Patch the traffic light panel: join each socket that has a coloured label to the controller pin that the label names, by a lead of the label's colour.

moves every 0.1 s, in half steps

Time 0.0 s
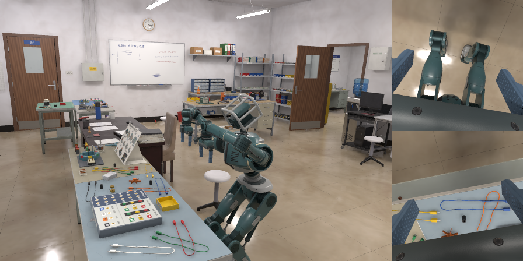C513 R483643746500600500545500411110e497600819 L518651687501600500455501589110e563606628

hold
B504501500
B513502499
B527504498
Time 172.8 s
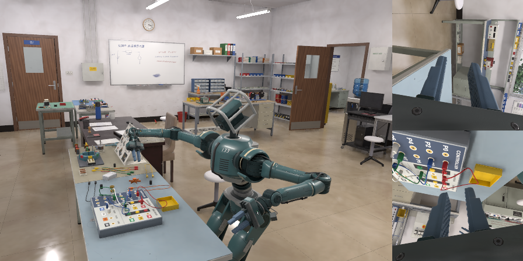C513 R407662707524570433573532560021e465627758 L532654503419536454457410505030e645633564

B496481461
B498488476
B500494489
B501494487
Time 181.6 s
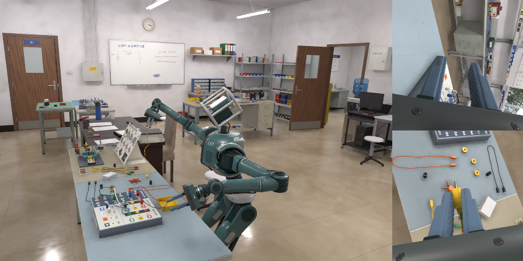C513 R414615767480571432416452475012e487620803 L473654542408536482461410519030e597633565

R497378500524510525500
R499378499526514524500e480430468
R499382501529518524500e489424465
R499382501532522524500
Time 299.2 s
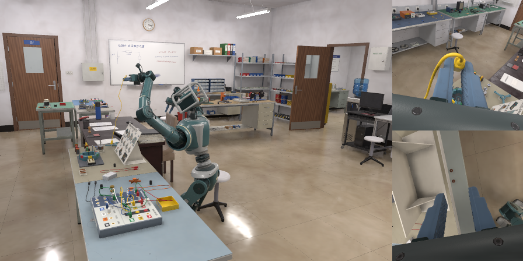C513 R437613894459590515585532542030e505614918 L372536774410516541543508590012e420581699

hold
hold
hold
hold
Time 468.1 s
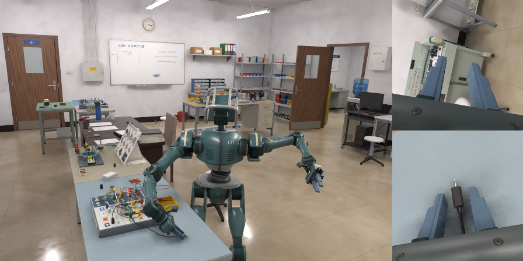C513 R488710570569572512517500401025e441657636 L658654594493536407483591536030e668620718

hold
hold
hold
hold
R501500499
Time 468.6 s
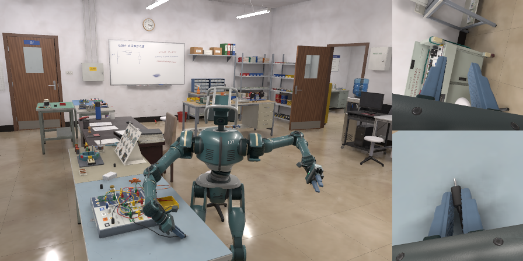C513 R487710569569572511517499401012e441657636 L658654594493536407483591536030e668620718

R501480499
R499454501501502499500
R490422505507514495500
R483406509512526492500
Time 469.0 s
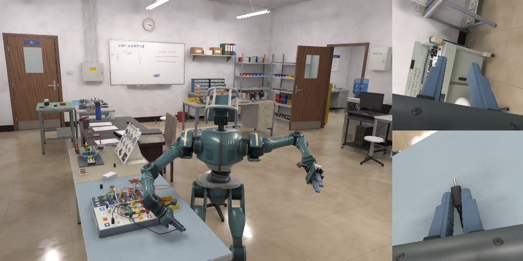C513 R486698570570570508510502400012e437654638 L658654594493536407483591536030e668620718

R476400514517536491500
R472404515519540488500
R468410517521544486500
R467416518522546488500
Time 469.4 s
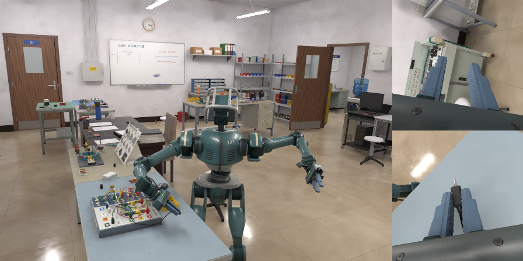C513 R480678573577564495479516404012e425649648 L658654594493536407483591536030e668620718

R463420520525546488500e451466556
R458424521525546488500e455466557
R451432526525546488500e458466560
R445442530526546489500
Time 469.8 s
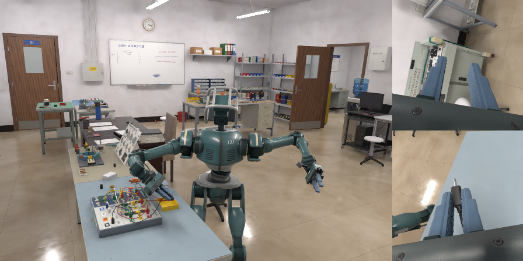C513 R471662578577560479451536421012e414642660 L658654594493536407483591536030e668620718

R435454532529548489500
R429464535531548488500
R422476540532548489500
R421490541534548490500
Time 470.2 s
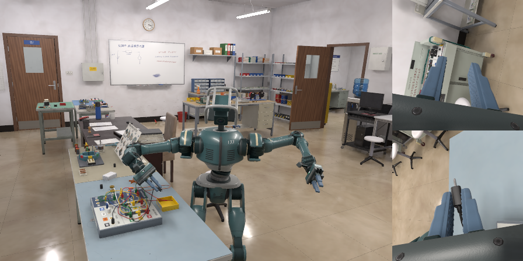C513 R455656586572560465431555453012e408635676 L658654594493536407483591536030e668620718

R421500538535548489500
R421506538533548487500
R422510540535546486500
R425512540533546485500
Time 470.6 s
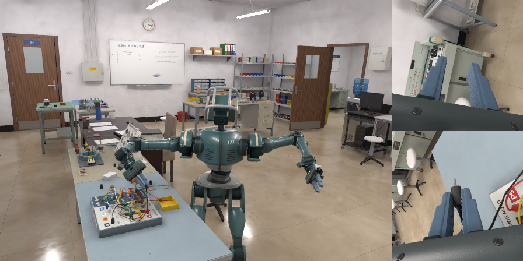C513 R438657594564564457428569495012e405630691 L658654594493536407483591536030e668620718

R428514537533548482500
R429514535533550479500
R431512534532548478500
R432512532530548476500
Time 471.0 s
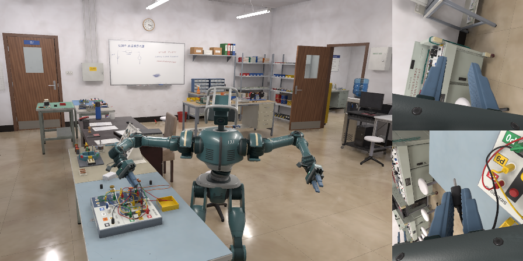C513 R423659602557565450445575536012e405626702 L658654594493536407483591536030e668620718

R435512532529550475500
R438512532529550472500e506488535
R438512532527550471500
R437510529526548469500
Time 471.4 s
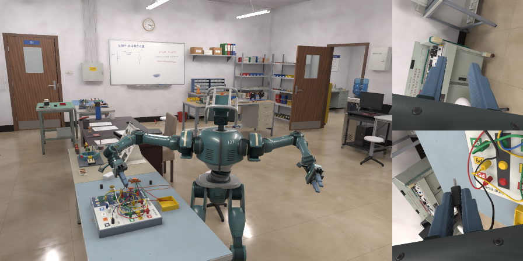C513 R409662609551565444480573566012e406622709 L658654594493536407483591536030e668620718

R439512531526548469500
R440512529527548468500
R442510528527548468500
R440510529524548468500
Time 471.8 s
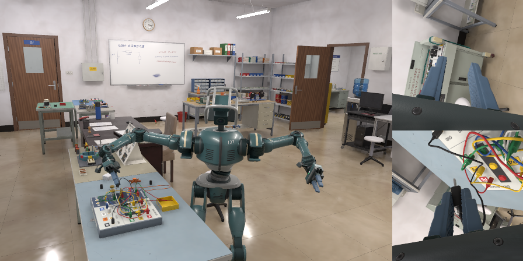C513 R398664614546565440517560578012e407619713 L658654594493536407483591536030e668620718

R439512531524548468500
R439512531524548468500
R439514531526548466500
R435514532523548467500
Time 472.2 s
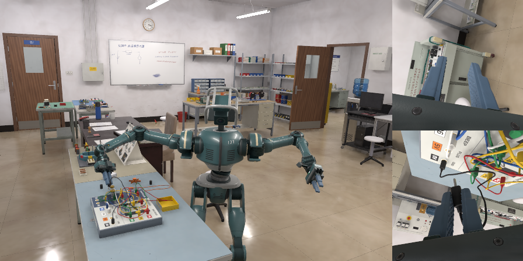C513 R383667621538566436562533571012e408617714 L658654594493536407483591536030e668620718

R431516534523546467500
R429520535523546467500
R431538534521544468500
R436560531519540474500
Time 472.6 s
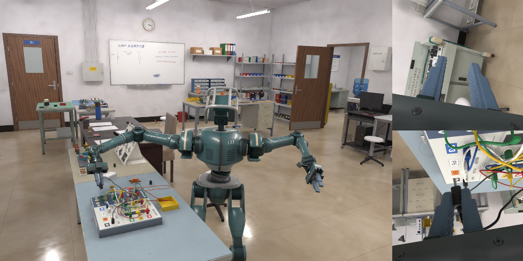C513 R368673629533568435587506549012e407618711 L658654594493536407483591536030e668620718

R457578520512524484500
R478584509
R492568503
R499544501
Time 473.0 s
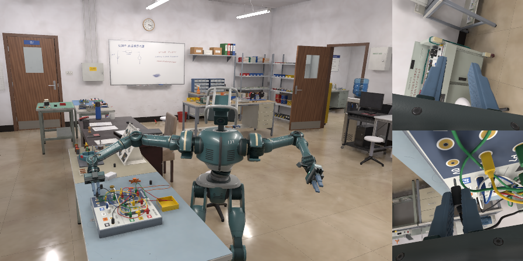C513 R363689631531569435590500543012e406624705 L658654594493536407483591536030e668620718

R501522501
hold
hold
hold
R501508499
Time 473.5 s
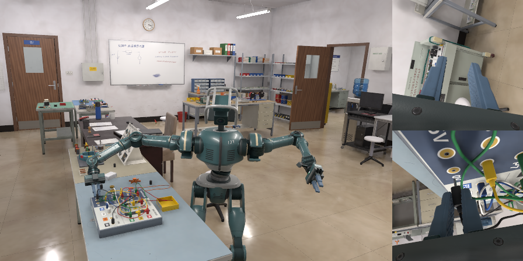C513 R363690631531569435590500543012e405625704 L658654594493536407483591536030e668620718

R501514499
R501514499
R501508499
R500508500
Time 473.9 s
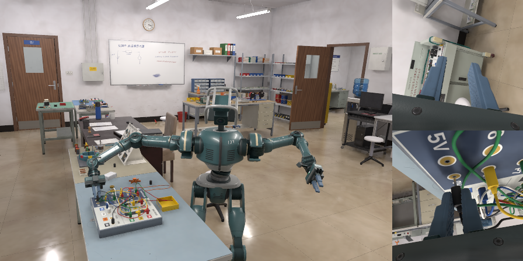C513 R364693631531569435590500543012e405626703 L658654594493536407483591536030e668620718

R500508500
R500510500
R500514500
hold
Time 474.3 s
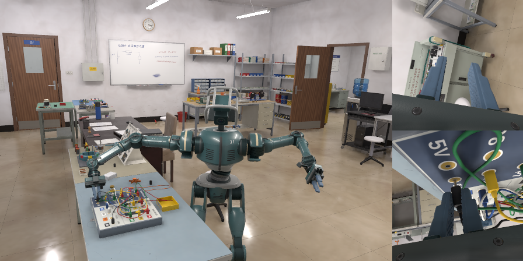C513 R364694631531569435590500543012e405626703 L659654594493536407483591536030e668620718

hold
R500506497500500500500
hold
hold
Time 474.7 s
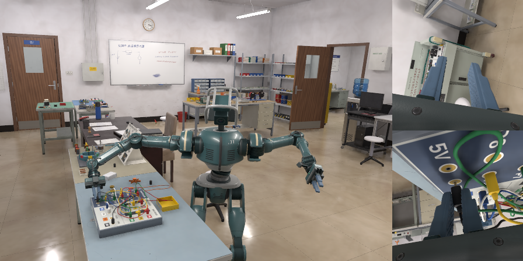C513 R363695631531569435590500543012e405627702 L659654594493536407483591536030e668620718

R501512499
R501518499
R501522499
R500526500
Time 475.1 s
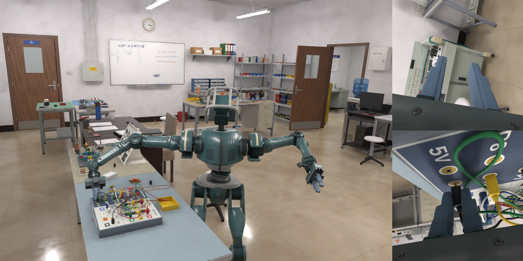C513 R364695631531568434590501543012e405627702 L659654594493536407482591536030e668620718

R500532500
R500536500
R500538500
hold
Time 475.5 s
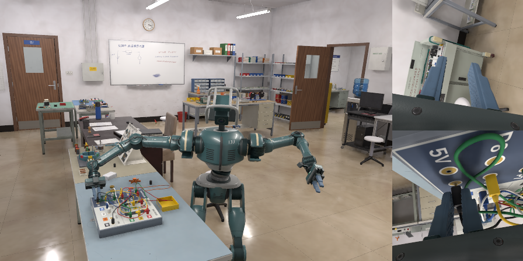C513 R364695631531567433590501543012e405628701 L659655594493536407482591536030e668620718

hold
R501540501
hold
R504540501
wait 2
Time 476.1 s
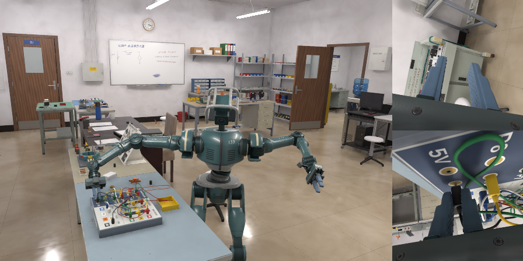C513 R364695631531566432590502543012e405628701 L659655594493536407482591536030e668620718

R501522501
R500506500508498500510
R500502500507500501506
R500498497
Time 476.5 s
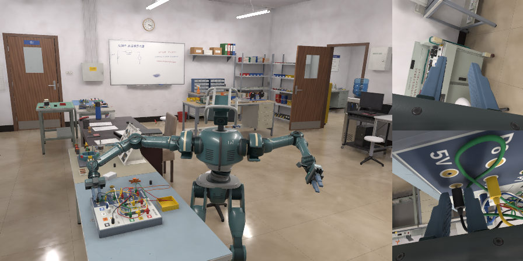C513 R364696631531569434590500543018e405627702 L658654594493536407483591536030e668621718

hold
R500496500
R500490497
R503478494
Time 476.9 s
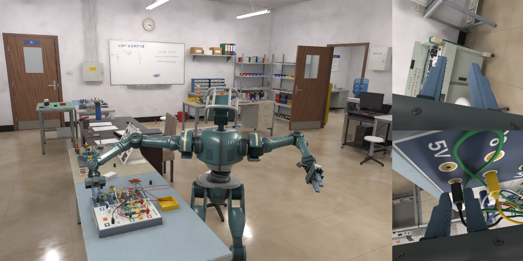C513 R364694630531569435590501543018e405626703 L658654594493536407483591536030e668620718

R504474493
R504476493
R501486496
hold
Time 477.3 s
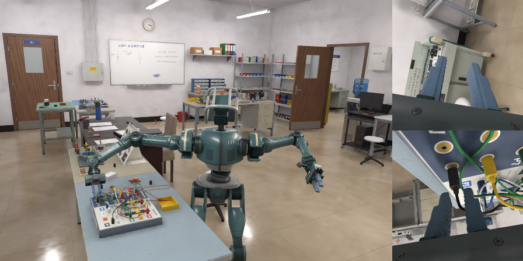C513 R364690629530569435590501543018e405624704 L658654594493536407483591536030e668620718

R500500500
R500500500500500500482
hold
R500500500
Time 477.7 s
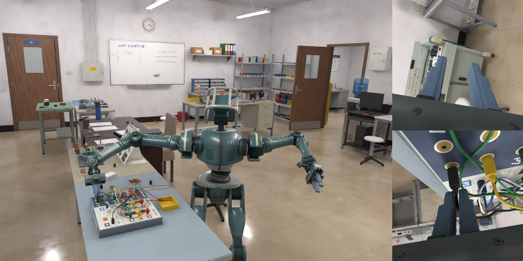C513 R364690629530569435590501543005e405624704 L658654594493536407483591536030e668620718

hold
R500502500
R500506500
R501512501
R501518501
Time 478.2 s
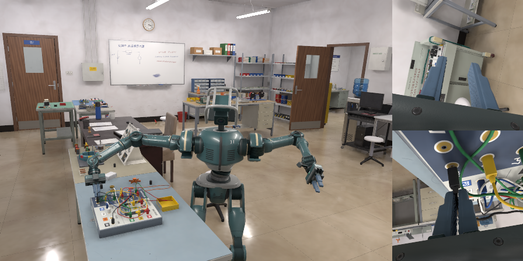C513 R364690629530569434591501543005e405624704 L659654594493536407482591536030e668620718

R501524501501498499500
R501530501
R503536503
R503542503
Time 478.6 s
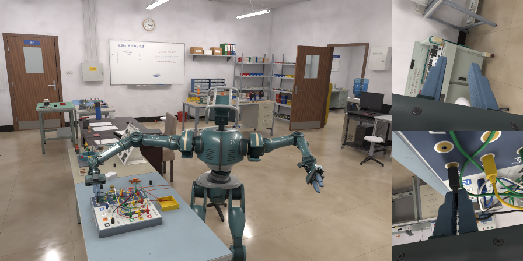C513 R364690629531567432590502543005e405625703 L659655594493536407482591536030e668620718

R504546504
R504548504
hold
hold
hold
